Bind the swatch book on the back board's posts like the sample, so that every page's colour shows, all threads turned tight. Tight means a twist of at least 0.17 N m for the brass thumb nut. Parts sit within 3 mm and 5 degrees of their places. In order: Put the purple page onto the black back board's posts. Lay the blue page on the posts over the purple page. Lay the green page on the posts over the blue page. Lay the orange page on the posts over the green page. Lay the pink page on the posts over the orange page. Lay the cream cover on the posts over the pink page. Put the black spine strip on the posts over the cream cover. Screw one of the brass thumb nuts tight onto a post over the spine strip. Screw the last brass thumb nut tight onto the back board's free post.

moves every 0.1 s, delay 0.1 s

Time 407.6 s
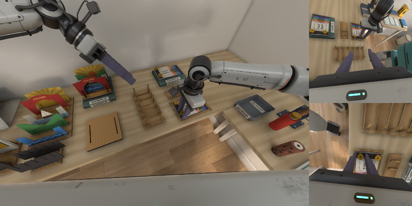C554 R541621320500600500468500595035e609545290 L484572328566574488532458415060e393518278 E498554

R500500500500451500500
R500499500500447501500e500493501
R499499501500445501500
R500500500500445500500
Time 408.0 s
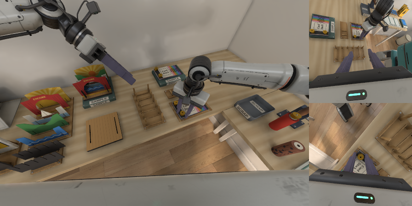C554 R541621320500600500414500551035e609543291 L484572328566574488532458415060e393518278 E498554

R500500500500445500500
R500500500500445500500
R500500500500445500500
R500500500500445500500e500493501
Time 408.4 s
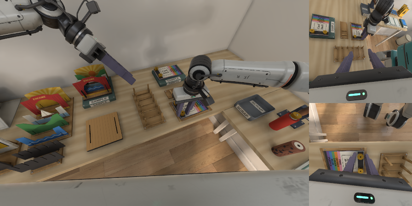C554 R541621320500600500405500470035e608542291 L484572328566574488532458415060e393518278 E498554

R500500500500445501500
R500500500500445501500
R500500500500445500500
R500500500500445500500
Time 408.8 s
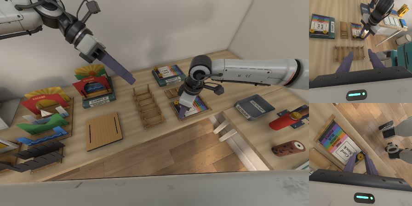C554 R541621320500600500458500409035e609540291 L484572328566574488532458415060e393518278 E498554

R500500500500446500500
R500500500500446500500e499495501
R500500500500445500500
R500500500500445500500
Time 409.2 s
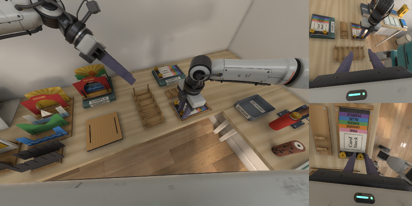C554 R541621320500600500539500408035e608539291 L484572328566574488532458415060e393518278 E498554

R500500500500445500500
R500500500500445500500
R500500500500445500500e501495500
R500500500500445500500
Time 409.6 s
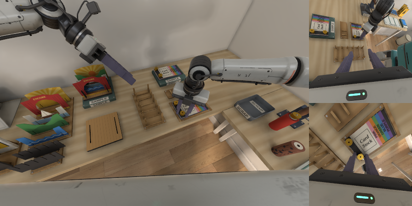C554 R541621320500600500595500468035e608538292 L484572328566574488532458415060e393518278 E498554

R500500500500445500500
R500500500500448500500
R500499500500454500500
R500499500500467500500
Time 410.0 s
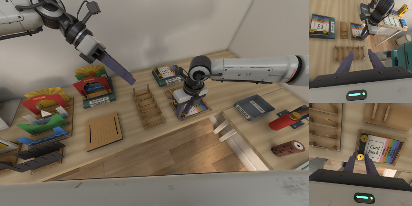C554 R541621320500600500588500547035e608537292 L484572328566574488532458415060e393518278 E498554

R500500500500484500500
hold
hold
R500500500500501500479
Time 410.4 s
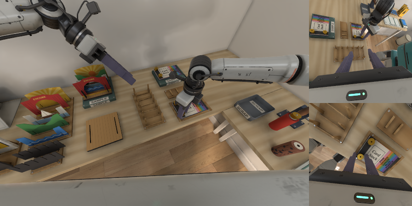C554 R540621320500600500570500572035e608537292 L484572328566574488532458415060e393518278 E498554

hold
hold
hold
hold
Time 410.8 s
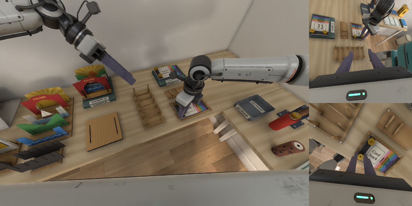C554 R540621320500600500570500571024e608537292 L484572328566574488532458415060e393518278 E498554

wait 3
R500500500500518500500e501496500
R500500500500536500500
R500500500500546500500
R500500500500552500500
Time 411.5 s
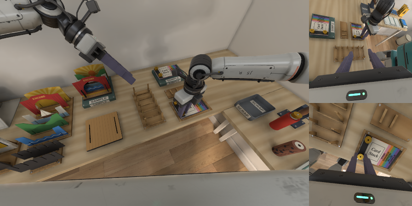C554 R541620320500600500587500550024e608535292 L484571328566574488532458415060e393518278 E498554

R500500500500555500500
R500500500500555500500
R500500500500555500500
R500500500500555500500
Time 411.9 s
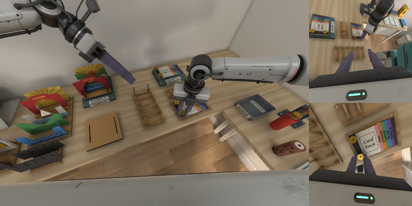C554 R540620320500600500596500472024e608537292 L484571328566574488532458415060e393518278 E498554

R500500500500555500500e500500500
R500500500500555500500
R500500500500555500500
R500500500500555500500
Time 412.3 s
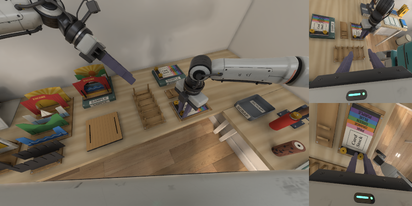C554 R540621320500600500543500410024e608538292 L484572328566574488532458415060e393518278 E498554

R500500500500555500500
R500500500500555500500e500501500
R500500500500555500500
R500500500500555500500
